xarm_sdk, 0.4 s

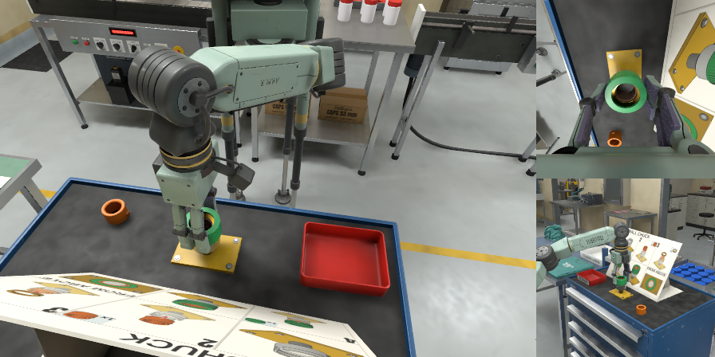R 798 -151 82, 0 0 -100, 95 -30 0, 57. Base. Camera 1113 -79 504, -70 7 -71, 8 100 2
arm.set_servo_cartesian([797.9, -151.4, 81.9, 179.9, -0.1, 72.3])
arm.set_gripper_position(405)
base.move(0.0, 0.0, 0.0)

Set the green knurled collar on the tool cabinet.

arm.set_servo_cartesian([797.9, -151.4, 86.0, 179.9, -0.1, 72.2])
arm.set_gripper_position(325)
base.move(-0.1, 0.1, 0.0)
